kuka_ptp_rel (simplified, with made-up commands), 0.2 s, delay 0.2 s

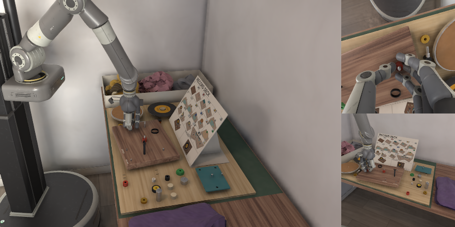R joints 15 39 16 118 -26 29 -82, 522 -3 83, 0 4 -100, 2 100 4, 17, tips 0 -17 175, 30 3 176, 0 23 179, -30 3 176. Torso joints 798. Base. Camera 763 -1380 959, -3 87 -50, 100 5 3

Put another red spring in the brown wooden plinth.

PTP_REL {A1 -0.14, A2 0.42, A3 -0.16, A4 -0.17, A5 -0.08, A6 -0.28, A7 0.18}
GRIP(1.9)
